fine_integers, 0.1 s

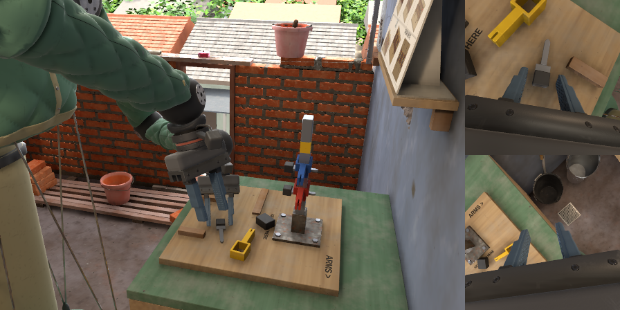R 675 -94 242, 35 -13 -93, -34 -94 0, 42. L 573 153 36, 28 -52 -81, -88 -48 0, 47. Camera 969 -678 652, -36 83 -42, 92 40 1
67539,-9421,24189,29767,-5189,5732,4216,57297,15279,3602,23375,-13929,7588,4687

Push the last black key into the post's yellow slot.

67526,-9427,24190,29771,-5188,5737,4216,57305,15255,3576,23367,-13918,7581,687
